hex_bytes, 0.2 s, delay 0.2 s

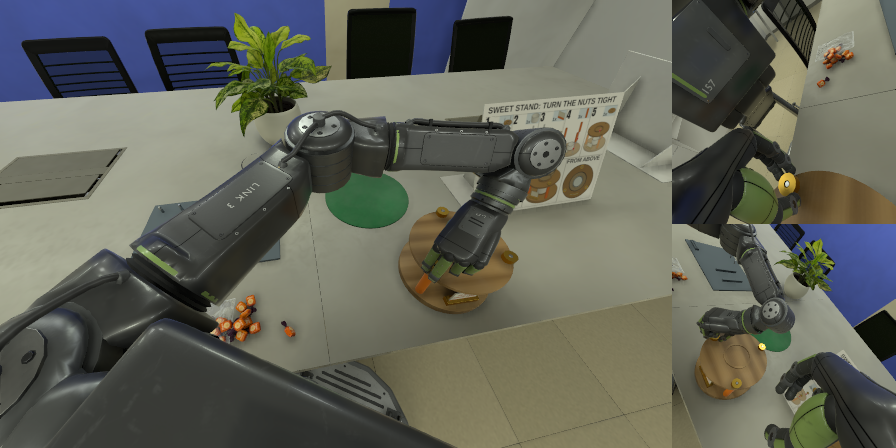R 436 163 191, 1 100 -3, -63 2 77, 36, tips 15 21 125, 23 72 125, 6 73 125, -10 40 66, -22 39 60. L 191 377 211, 1 100 -3, 68 2 73, 20, tips 16 -29 124, 24 -64 126, 7 -65 125, -10 -43 56, -22 -41 51. Base. Head 20 50. Camera 507, 0 77 64, 100 0 0

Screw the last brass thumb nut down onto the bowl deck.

7FE7FC8018008008009F58008008008008008008008008008008008008008008008008008007FC80D3AEA267F584C7FF8007937F58007A8803805806816808819819800800800800800
